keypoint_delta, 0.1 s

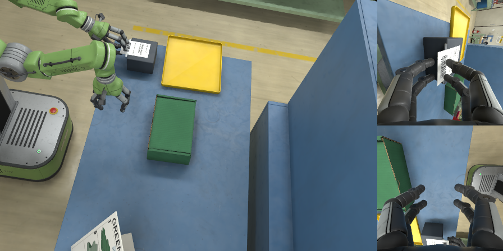R -120 1099 719, 9 100 0, -99 9 9, 58, tips 18 -37 146, 18 37 146, -18 37 147, -18 -37 146. L -115 1167 1047, 82 57 -8, 57 -82 -6, 21, tips 19 18 147, 18 -19 147, -18 -19 147, -18 16 147. Base. Camera 2064, 12 85 51, 99 -13 0

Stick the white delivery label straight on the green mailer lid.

R500500500504500500495500501t500500500i500500500m500500500r500500500 L505500500495508499505493498t500495500i500505500m500505500r500494500 B500500500
